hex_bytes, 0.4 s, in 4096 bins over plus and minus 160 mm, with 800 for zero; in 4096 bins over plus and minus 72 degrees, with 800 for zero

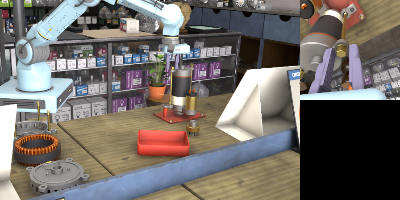R 88 303 1476, 0 100 0, -98 0 -20, 24. Base. Camera 527, 1 29 96, 100 -3 0

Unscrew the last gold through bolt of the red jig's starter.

7A27D48038007F7CF8AA8800800800
